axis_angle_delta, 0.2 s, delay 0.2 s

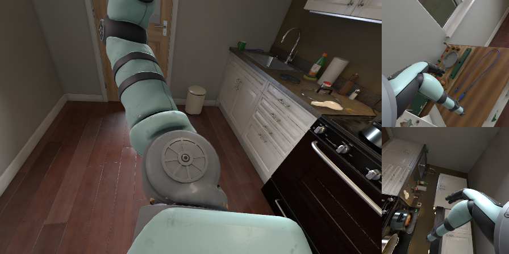R -40 -486 1434, -88 -9 -47, -9 -93 35, 81, tips 13 -10 103, 18 89 104, 3 90 105. L 397 397 1072, 0 0 -100, -100 0 0, 81, tips 13 10 103, 18 -89 104, 3 -89 105. Base. Head -85 38. Camera 88 -85 1343, -4 -79 -62, -98 -9 17

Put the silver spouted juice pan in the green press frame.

right position: 1.3 -1.2 -0.6; rotation: 0.31 0.32 0.89 4.3; thumb: 0.0 0.0 0.0; index: 0.0 0.0 0.0; middle: 0.0 0.0 0.0
left position: -0.1 0.0 0.0; rotation: -0.60 -0.79 -0.12 0.1
base: 0.0 0.0 0.0
head: 0.1 0.0
